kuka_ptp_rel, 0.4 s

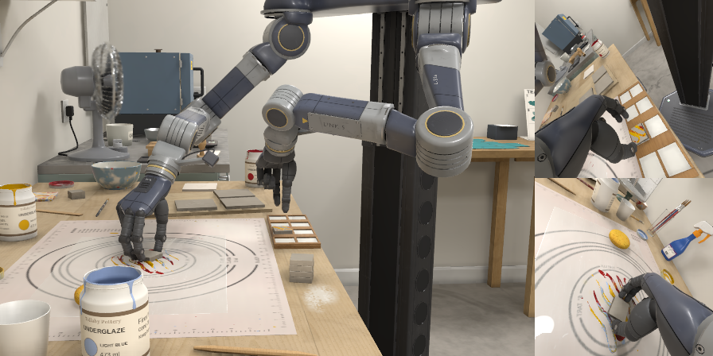R joints 34 48 -82 77 28 -54 33, 576 -94 878, 0 0 -100, 97 26 0, 41, tips 14 18 124, 24 74 125, 6 74 125, -10 42 56, -22 42 51. L joints 28 49 -90 100 82 -78 -60, 280 -27 935, 0 0 -100, 62 78 0, 46, tips 15 -16 124, 24 -77 125, 6 -78 125, -10 -40 66, -21 -39 60. Torso joints 671. Base. Camera 1186 841 1206, -69 -70 -17, -71 70 0

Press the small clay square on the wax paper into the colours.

R: PTP_REL {A1 3.26, A2 -0.93, A3 -0.81, A4 5.48, A5 -0.99, A6 -3.23, A7 0.27}
R: GRIP(46.7)
R: SET_thumb({thumb_x 0.9, thumb_y 0.2, thumb_z 0.0})
R: SET_index({index_x 0.0, index_y 2.8, index_z -0.1})
R: SET_middle({middle_x 0.0, middle_y 1.8, middle_z 0.0})
R: SET_ring({ring_x 0.2, ring_y -1.3, ring_z 6.4})
R: SET_little({little_x 0.7, little_y -2.1, little_z 5.4})
L: GRIP(46.4)
